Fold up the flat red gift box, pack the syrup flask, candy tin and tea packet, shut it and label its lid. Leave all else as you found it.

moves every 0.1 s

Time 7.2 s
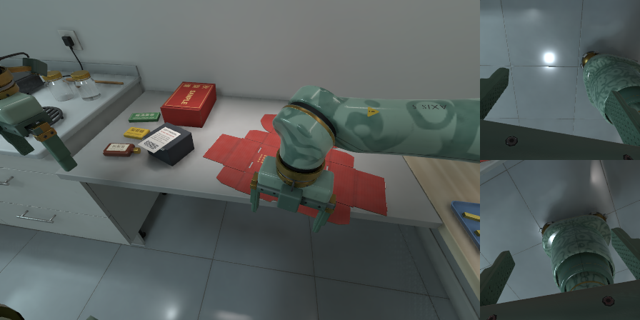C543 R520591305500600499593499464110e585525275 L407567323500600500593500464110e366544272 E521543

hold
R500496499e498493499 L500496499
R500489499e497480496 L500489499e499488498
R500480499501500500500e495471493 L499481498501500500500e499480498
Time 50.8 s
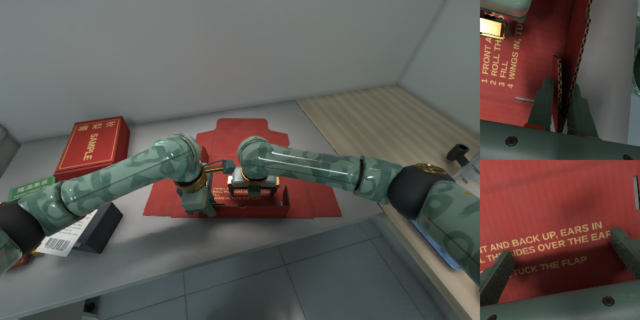C548 R507634338500597522600500500109e573572299 L481624318524597500500500400013e404581286 E500548

hold
L502500502
R501507501501500499500 L502499506499500499522
L501499508
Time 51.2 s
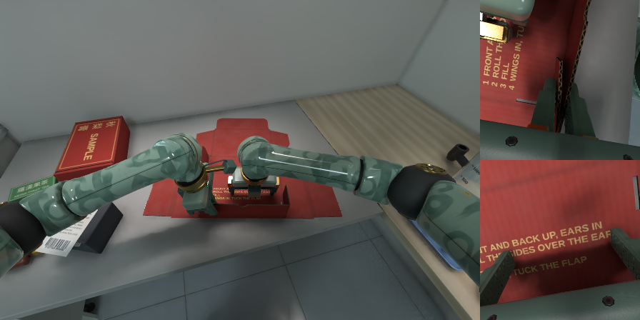C548 R507634338500597523600500500109e573572299 L481624319524597500500500400011e404581287 E500548

L501499509500500500540
L500499509500500500525
R501507501 L500499509500500500540
L499499509500500500540
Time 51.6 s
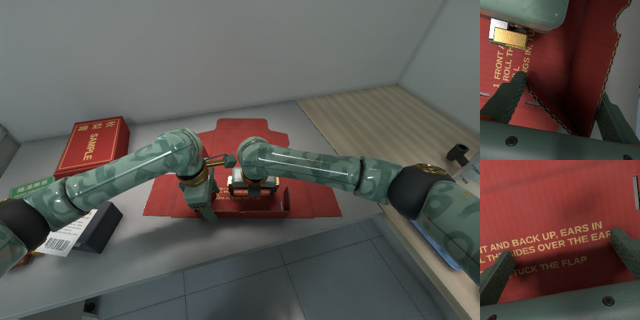C548 R507634338500597523600500500109e573572299 L481624323524597500500500400089e406580288 E500548

L499496508500500500521
L498478506
L497462507500500499500
L492468521500500495500
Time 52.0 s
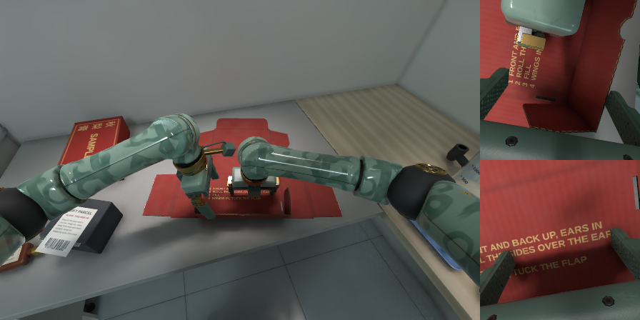C548 R507634338500597523600500500109e573572299 L480615326525597501500500400110e405575291 E500548

L488484537499500491500
L486496546499500489500e503505499
L486501548500500488500
L486503549501500487500
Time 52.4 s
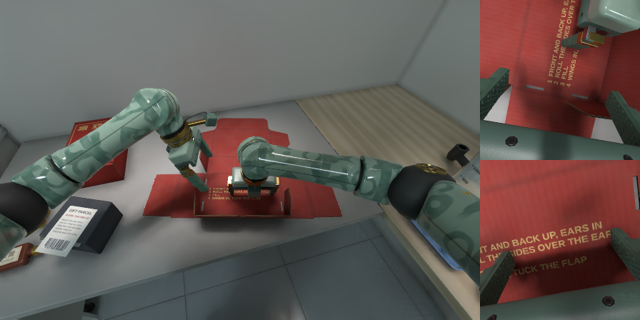C548 R507634338500597523600500500109e573572298 L476610341537593499500499400110e406575292 E500548

L486503550501500487500
L486503550500500488500
L487503547500499489500
L492503529501499493500
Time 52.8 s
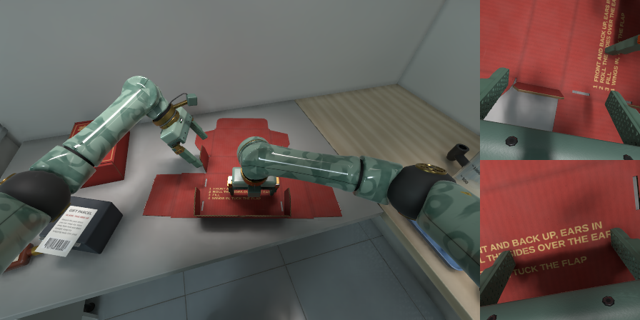C548 R507634338500597523600500500109e573572298 L470611362554584499499499400110e415572297 E500548

hold
hold
hold
L500501502500500500500
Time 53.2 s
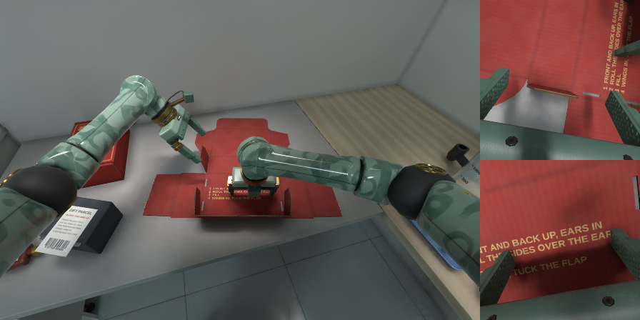C548 R507634338500597523600500500109e573572299 L468611367557582500500500400110e416571298 E500548

hold
L500507501500500500497
L499520502
L499529503
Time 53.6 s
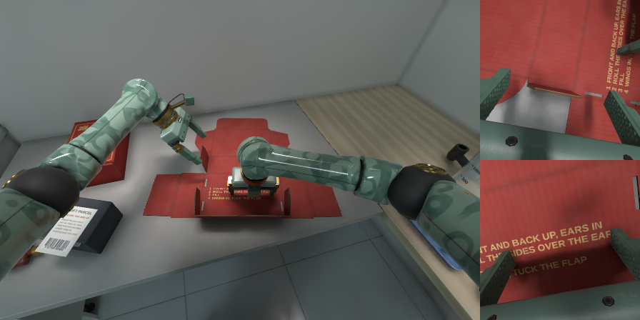C548 R507634338500597523600500500109e573572299 L468615367557582500500500400107e418572298 E500548

L500530504
L500526503500500500485
L500520502
L500514501
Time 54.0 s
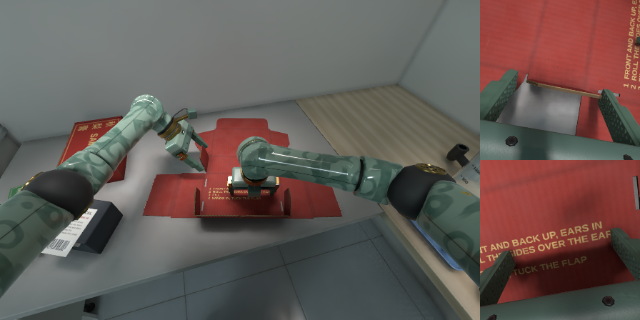C548 R507634338500597523600500500109e573572298 L468626368557582500500500400092e423574298 E500548

L500507500
hold
hold
L500500501500500500473
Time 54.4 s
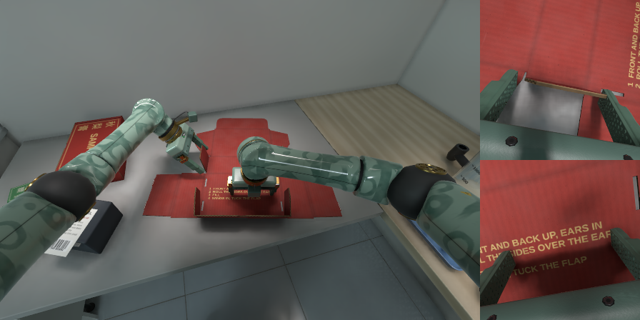C548 R507634338500597523600500500109e573572298 L468628368557582500500500400092e423575298 E500548

hold
hold
R501507501
L500499500503500500500
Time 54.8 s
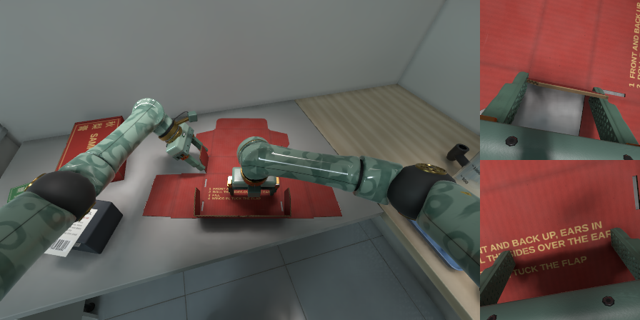C548 R507634338500597523600500500109e573572298 L468628369557582501500501400069e423575298 E500548

L500497498510500500500
L499496496515500500500
L499496495516501500500
L499496495516501500500
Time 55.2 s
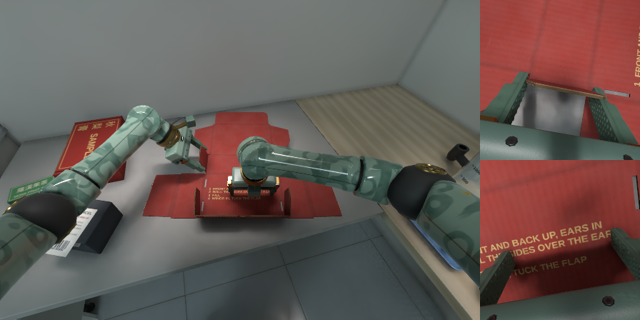C548 R507634338500597523600500500109e573572298 L468626367557580517500520402069e413582290 E500548

L500496494517501500500
L500496494517500500500
L500497493517501500500
L500497493517501500500
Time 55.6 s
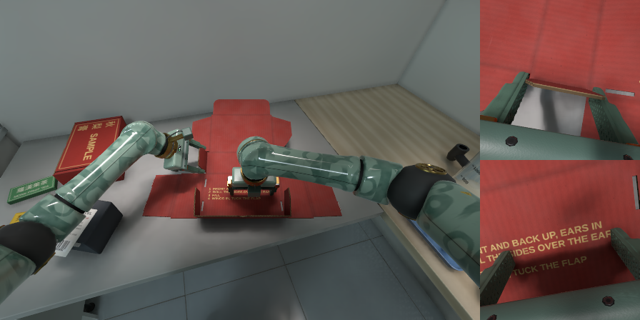C548 R507634338500597523600500500109e573572298 L468624365557573537500545411069e405589280 E500548

L500498493516501500500
L500499493516501500500
L500499492517501500500
L500500492517501501500
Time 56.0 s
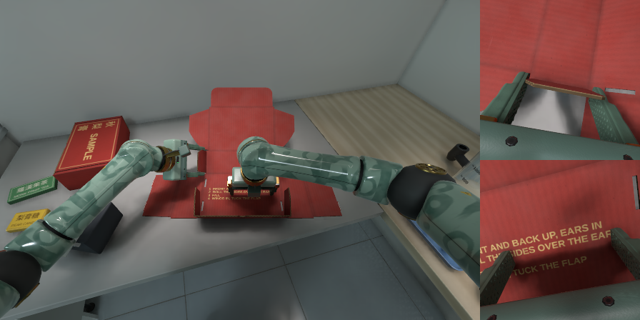C548 R507634338500597523600500500109e573572298 L468623362557561555501566425069e401595269 E500548

L500501492517501501500
L499502493512501501510
L499502494503502502500
L498501495495504505500
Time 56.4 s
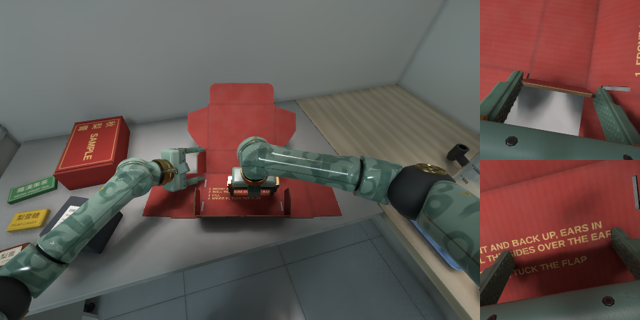C548 R507634338500597523600500500109e573572298 L468622359557552564499578438080e400598262 E500548

L497500495488506508500
L496499495485507509500
L496498495484506510500
L496497495483505511500
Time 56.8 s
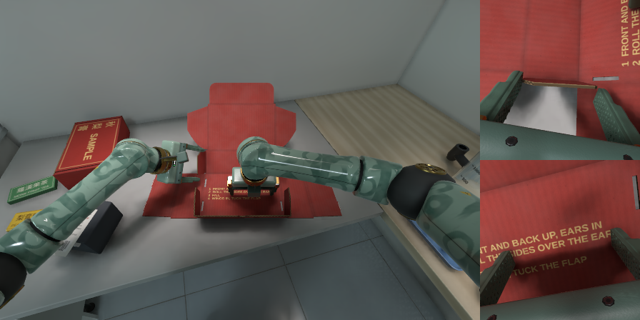C548 R507634338500597523600500500109e573572298 L467621357554569548485564425081e397591271 E500548

L497497494484505511500
L497497493484503511504
L498497493485501512500
L498496493485499513500
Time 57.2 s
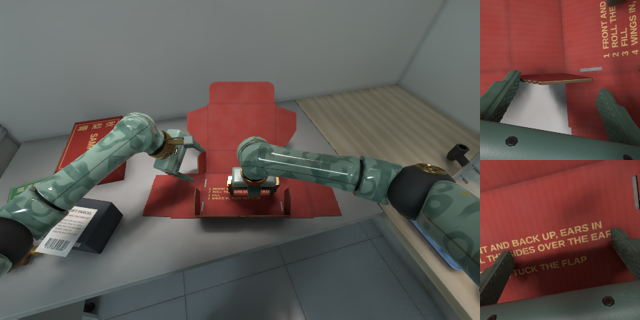C548 R507634338500597523600500500109e573572298 L465619355542586528473542413086e400583282 E500548

L499496492485498514500
L500496492486496514500
L501497492486494513500
L502497491485493512506
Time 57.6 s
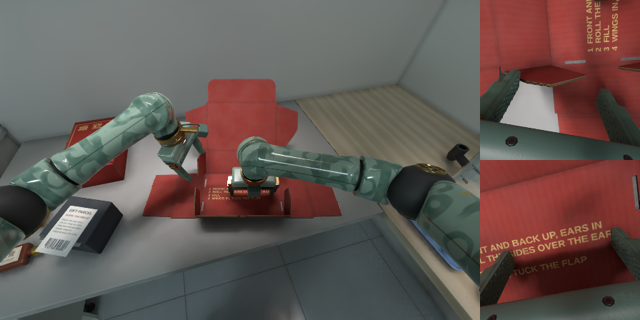C548 R507634338500597523600500500109e573572299 L465616352523596512473518405087e406574292 E500548

L502497491485492512500
L503496491486491512500
L504496490486490510500
L505496488486489509516
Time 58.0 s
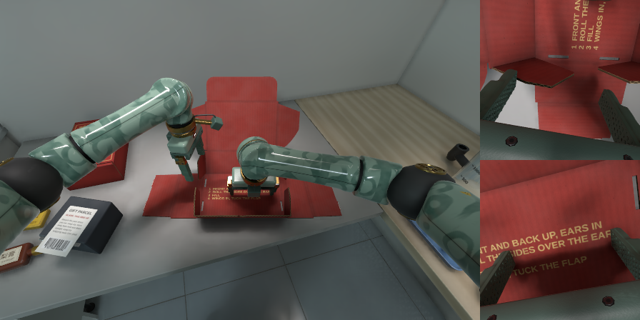C548 R507634338500597523600500500109e573572299 L466613348507600495485496401093e413566299 E500548

L506496488486488508500
L505498490489490506500
L502501495494495503500
hold
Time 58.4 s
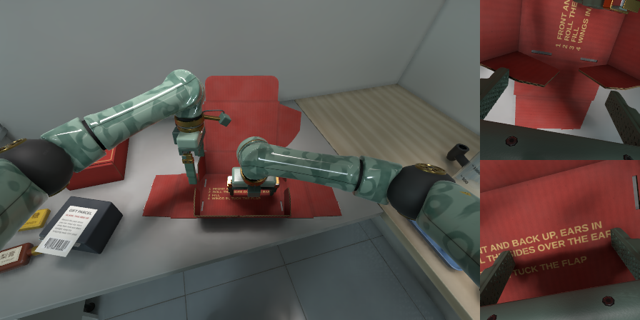C548 R507634338500597523600500500109e573572298 L468612345500598482500482402110e418561303 E500548

L500503499
hold
L501503493497500500500
L503504484495499500500
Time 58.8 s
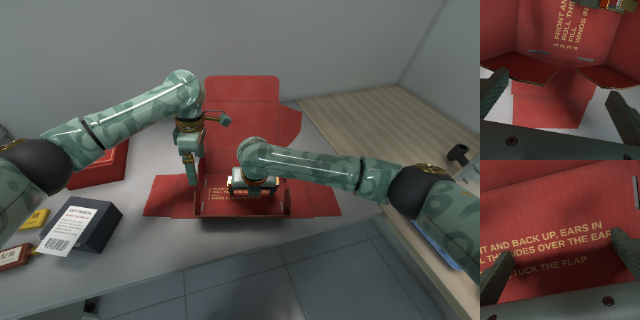C548 R507634338500597523600500500109e573572298 L468611343500598481500481402110e418561303 E500548

L503506478496499500500
L503510478500500500500
L502512485504500500500
L501512496506500499500
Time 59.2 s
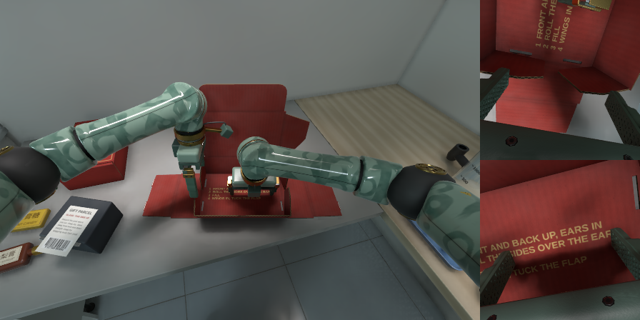C548 R507634338500597523600500500109e573572299 L469614336500599487501487401109e413563300 E500548

L500512505508500499460
L500514509510500500460
L500514508507500500460
L501509503503500500487
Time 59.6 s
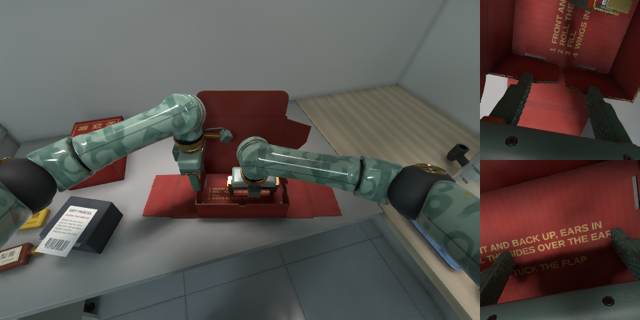C548 R507634338500597523600500500109e573572299 L469617339500600500501500400057e411567298 E500548

hold
hold
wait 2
R501480501
R502455501
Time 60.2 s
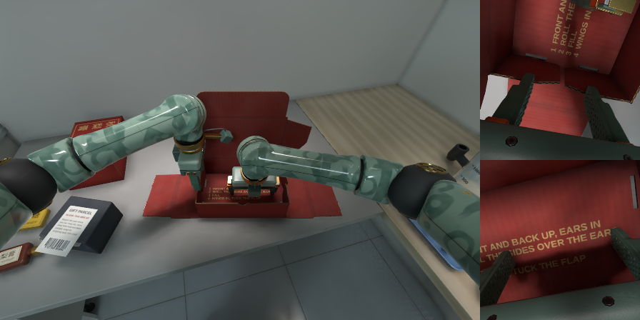C548 R507631338500597523600500500110e574571299 L469617339500600500501500400057e411567298 E500548

R507442500499500500500
R517448499498500500492
R535468500497500500500
R551488500496500501471
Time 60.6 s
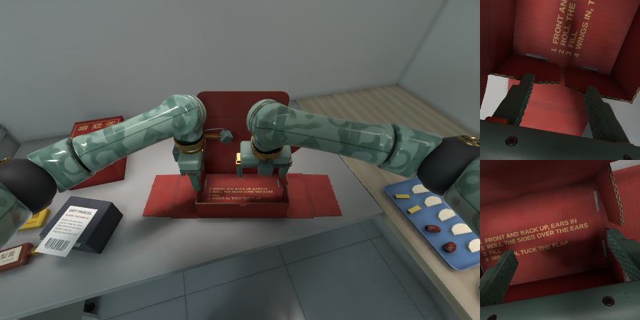C548 R515611338500598521600500500102e583559301 L469617339500600500501500400057e411567298 E500548

R559498499495499502500
R560500499495499501470
R560500499495500501500
R559501499496500501471e538500472
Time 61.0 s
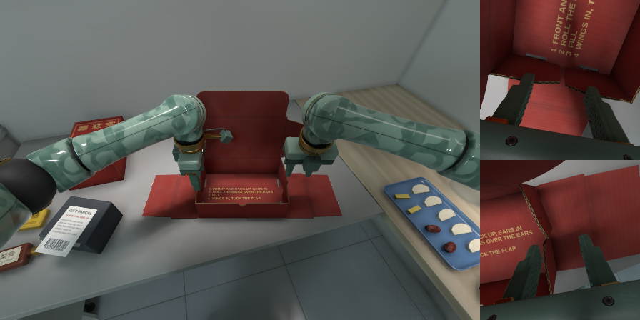C548 R537611337498599516600502501043e603558291 L469617339500600500501500400057e410567298 E500548

R560506499497500501500
R559513499497500500485
R557521500498500500500
R552529501
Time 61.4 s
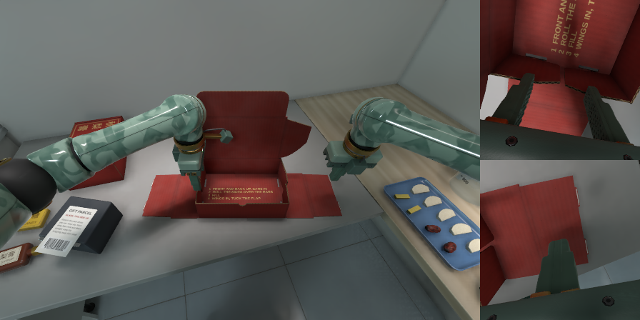C548 R562614337496599511600504501000e616559278 L469617339500600500501500400057e410567298 E500548

R535539501
R518545500
R506539500 L500505500
R501527500
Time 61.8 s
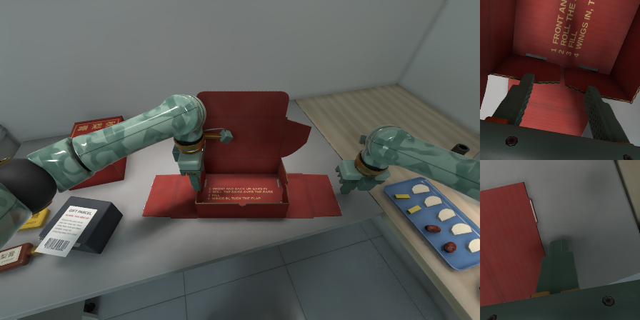C548 R576633337496599510600504500000e618565272 L469617339500600500501500400057e410567298 E500548

R499513500
R499505500
R499505500
hold
R498505500
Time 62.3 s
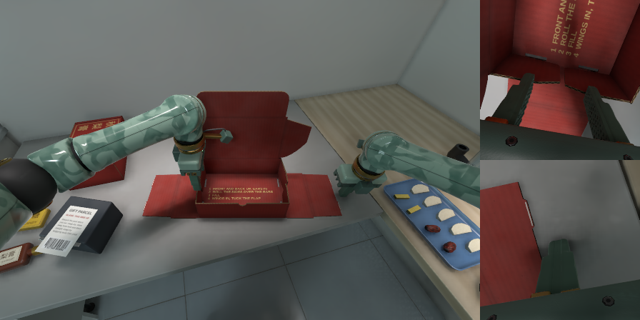C548 R576635337496599511600504500000e617566273 L469617339500600500501500400057e411567298 E500548

R494504500
R490503500
R485502500
R484502501
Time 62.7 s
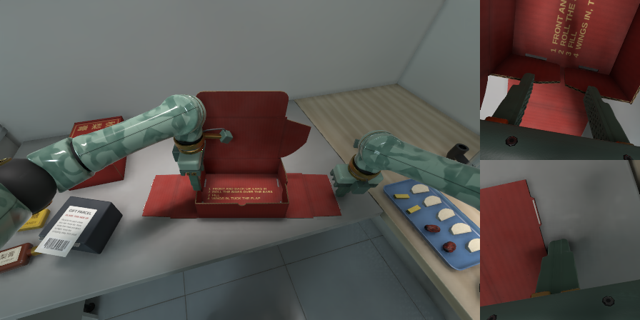C548 R573635337497599511600503500000e616566274 L469617339500600500501500400057e410567298 E500548

R489502501
hold
R494498500
R493493500
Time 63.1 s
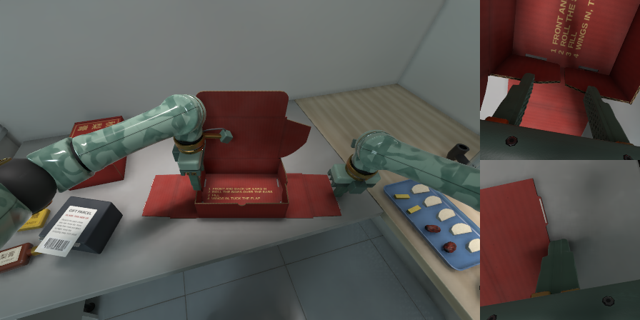C548 R572635337497599511600503500000e615566274 L469617339500600500501500400057e410567298 E500548

R492488501
R491485500500500502500
R489484500500499503500
R488483500500499503500
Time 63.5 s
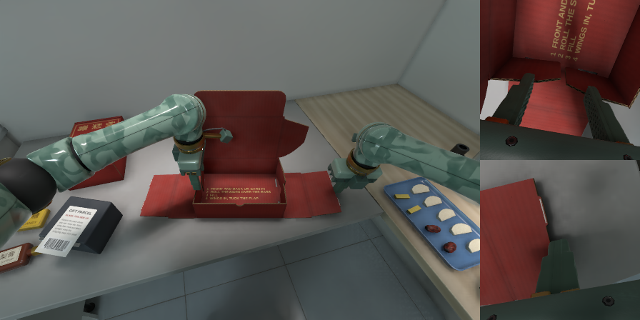C548 R569629337495599511600505501000e616564275 L469616339500600500501500400057e410567298 E500548

R486483500500500503500
R488484500
R500490500500500503500
R514498501500500503500
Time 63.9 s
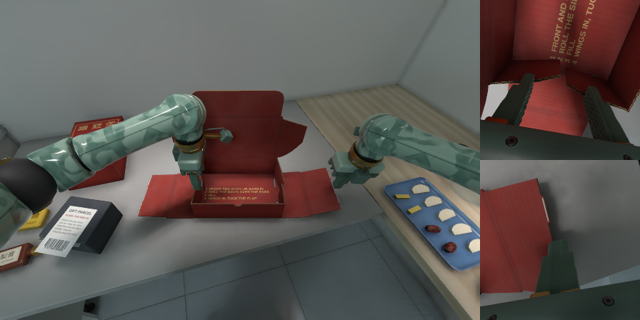C548 R569624337492599511600508501000e617562275 L469616339500600500501500400057e411567298 E500548

R519512501500500503500
R516523500
R509526500500500501500
R503523500
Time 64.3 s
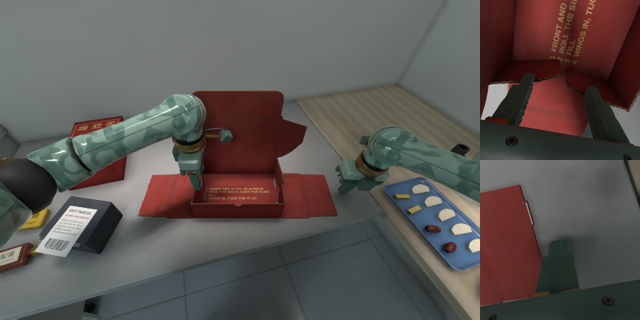C548 R574633337490599511599510501000e618565272 L469617339500600500501500400057e410567298 E500548

R500514500
hold
hold
R495502500500500498500
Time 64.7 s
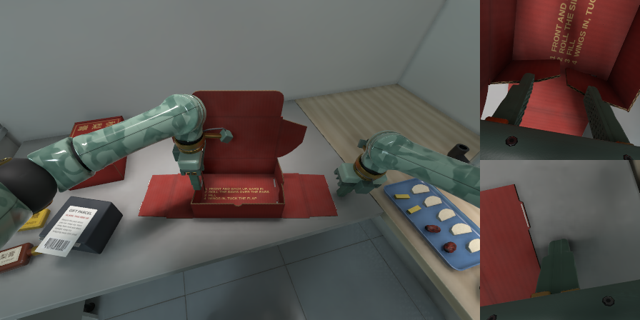C548 R574635337490599511599510501000e618566272 L469617339500600500501500400057e411567298 E500548

R491502500500500496500
R486502501500500496500
R485502501500500497500
R485502501500500498500
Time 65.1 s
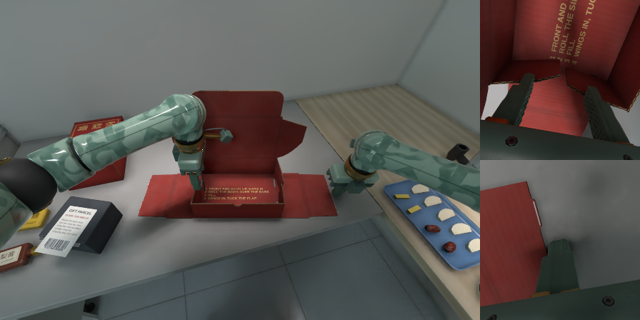C548 R570635337497599511600503500000e615567275 L469617339500600500501500400057e411567298 E500548

R486502500
R490502500
R492501500
R492496500
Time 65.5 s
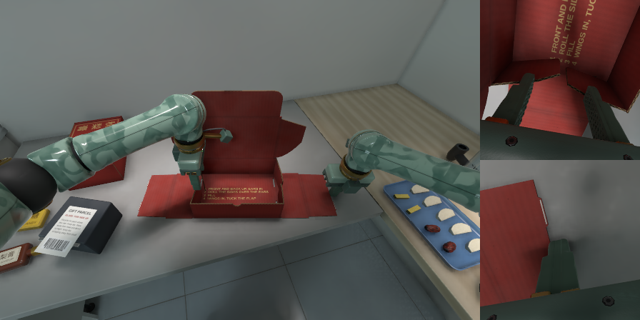C548 R568635337498599511600502500000e614567276 L469616339499600500501500400057e410567298 E500548

R490490500
R489483501500500503500
R488479500500500504500
R486478500500500504500
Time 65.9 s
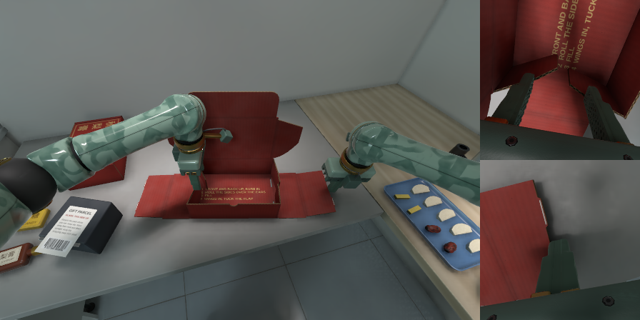C548 R566629337496599511600504500000e614565277 L469617339499600501501501400058e410567298 E500548

R486479500
R500486500500499503500
R514496500500499503500
R520511500500500503500
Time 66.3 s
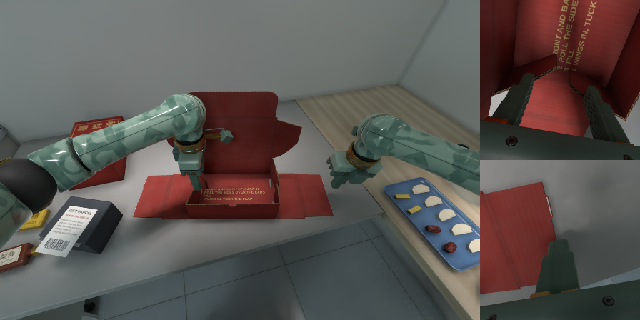C548 R567624337491599511600509501000e616563276 L469617339499600501501501400057e411567298 E500548

R517522500
R510527500500500501500
R504524500
R501514500
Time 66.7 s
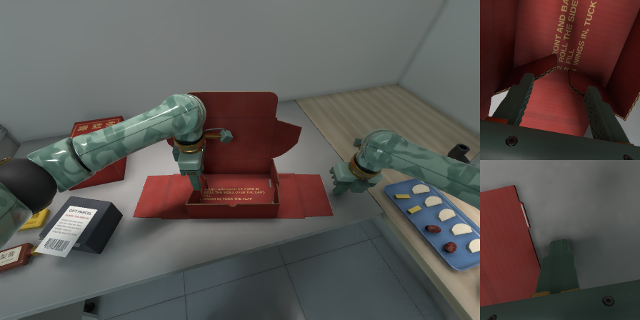C548 R571635337490599510599510501000e617567273 L469617339499600500501500400057e411567297 E500548

R500504500
hold
hold
R495502500500500498500
R490502500500500496500
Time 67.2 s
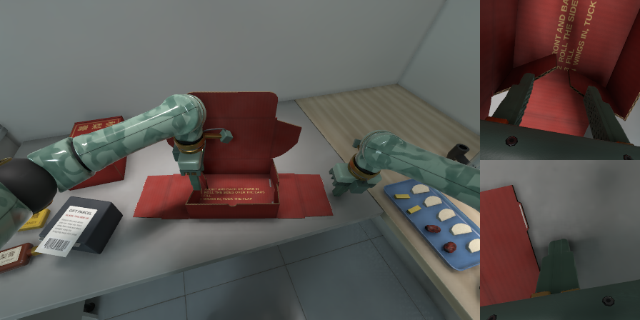C548 R571635337491599511600509501000e616567273 L469617339499600500501500400057e411567298 E500548

R486502500500500496500
R484502501500500497500
R484502501
R485502500
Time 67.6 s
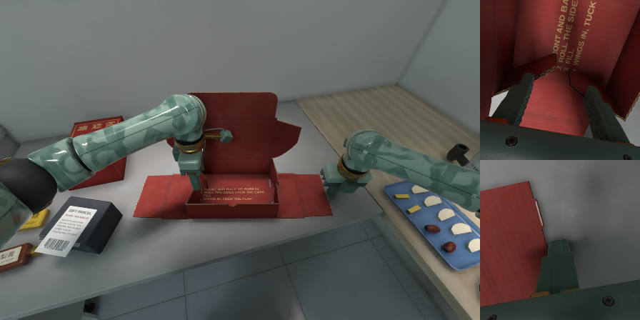C548 R566635338497599511600503501000e613568277 L469617339499600500501500400057e411567298 E500548

R490502500
R491501500
R491496500
R490490500
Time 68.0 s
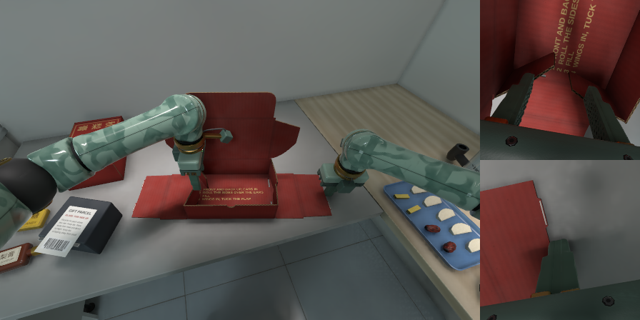C548 R564635337497599510600503501000e612568277 L469617339499600501501501400058e410567298 E500548

R489483500501500503500
R488480500
R486479500500499503500
R486479500500499503500
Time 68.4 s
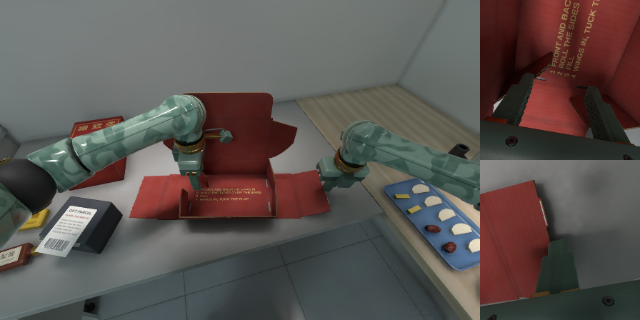C548 R561627337495599511600505501000e612565279 L469617339499600501501501400058e410567298 E500548

R499485500500500504500
R514495500
R521510500500500503500
R517522500
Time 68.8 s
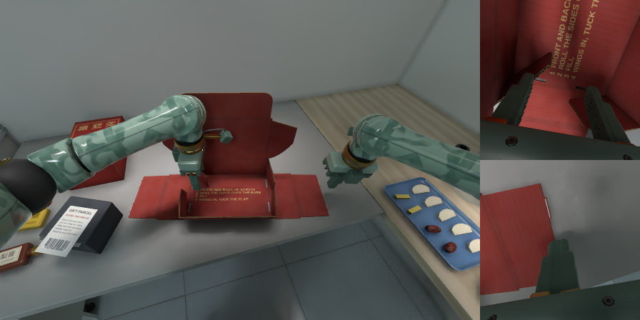C548 R565625337491599511600509502000e616564276 L469617339499600501501501400058e410567297 E500548

R510527500500500502500
R504524500500500501500
R501515500
R500505500
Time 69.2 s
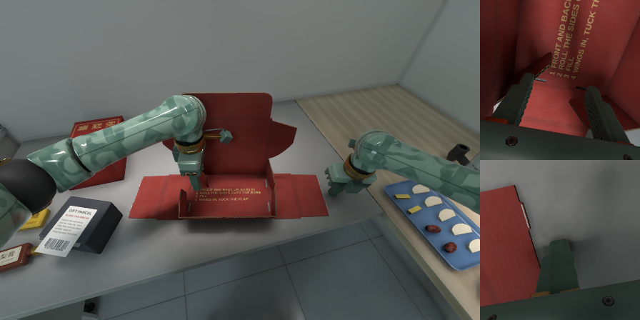C548 R568635337489599511599511502000e615568274 L469617339499600501501501400058e410567297 E500548

hold
hold
R494502500500500497500 L502505498
R487502500500500494500 L502506498
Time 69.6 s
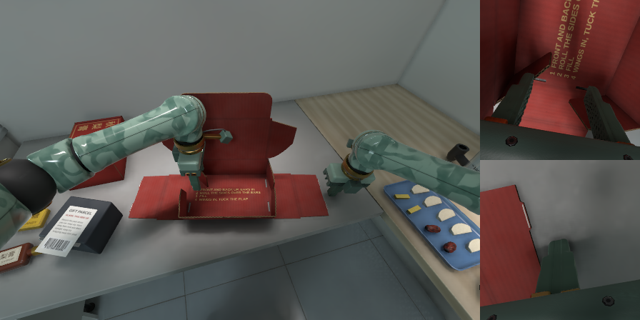C548 R566635338493599511600507502000e614568275 L469617339499600501502501400058e410567298 E500548

R483503500500500495500
R484502500 L501506499498501499500
R489502500500500500500
hold
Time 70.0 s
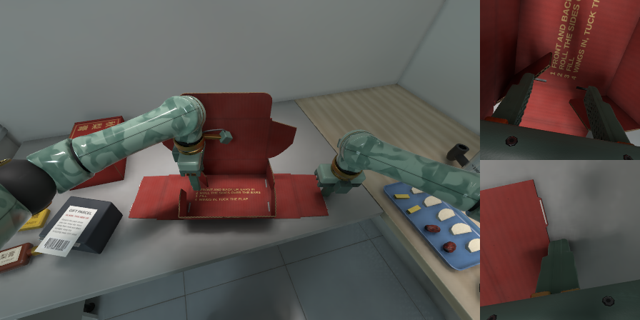C548 R562635338497599511600503501000e611569278 L469617340499600502501502400058e410567298 E500548

R496498500
R495493500
R494489500
R493486500 L501506498
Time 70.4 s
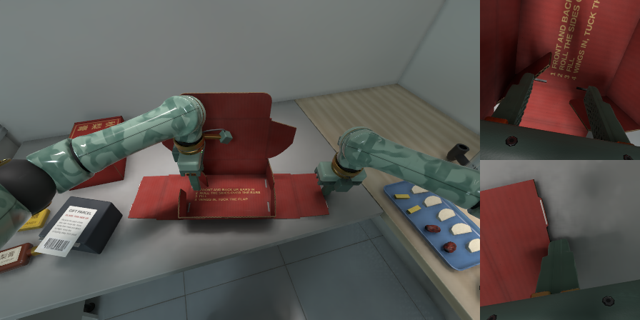C548 R562633337497599511600503501000e611568278 L469617339499600502501502400058e410567297 E500548

R491484501
R490483500
R487483500
R486484500
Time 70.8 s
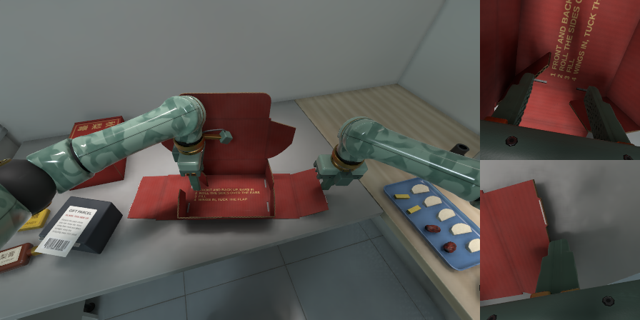C548 R559625337497599511600503501000e611565280 L469617339499600502501502400058e410567297 E500548

R484484500
R482486500
R481487500
R482489500
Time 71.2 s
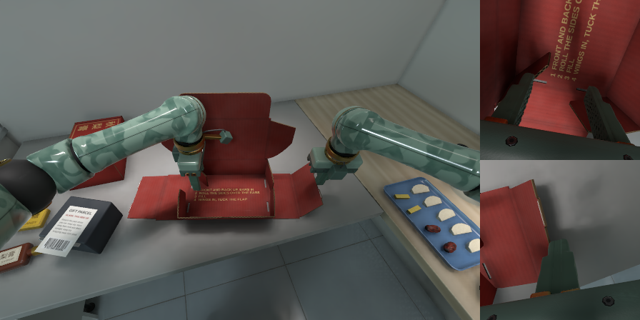C548 R553619337497599511600503501000e609563283 L469617339499600502501502400058e410567297 E500548

R488494500
hold
hold
hold
R509502500500500502500 L501506498498500499503
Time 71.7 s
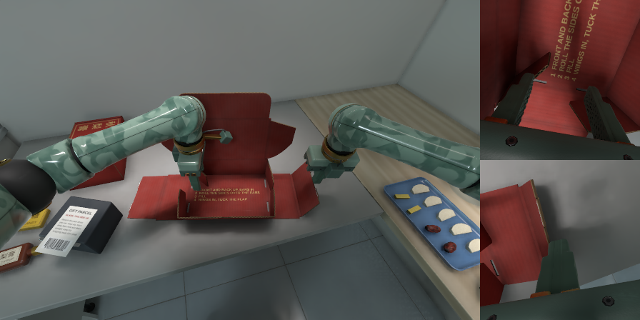C548 R551618337496599511600504501000e608562284 L469617339499600502501502400058e410567297 E500548

R520505499500500503500
R525512499500500504500 L498505496497500500500
R524518500500499504500 L496504493496500500509
R519523501 L494503492494499499500
